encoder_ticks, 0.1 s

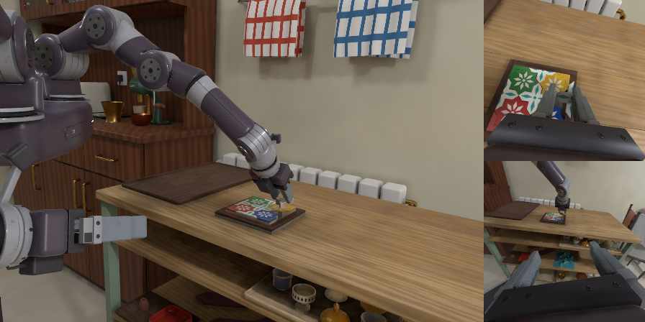R joints 84 71 -6 126 -124 -68 153, 247 -331 910, 70 66 -26, 71 -64 28, 94. L joints -27 65 48 17 123 -50 108, 625 58 822, 50 46 -73, 67 -74 -1, 33. Torso joints 733. Base. Camera 324 -826 1120, 20 95 -22, 98 -20 4
3005,2855,1984,3482,632,1273,3794,94,1739,2782,2590,2246,3446,1483,3277,33,733,0,0,2048

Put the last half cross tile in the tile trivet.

3005,2856,1984,3481,631,1273,3794,94,1726,2835,2546,2229,3455,1475,3276,23,733,0,0,2048
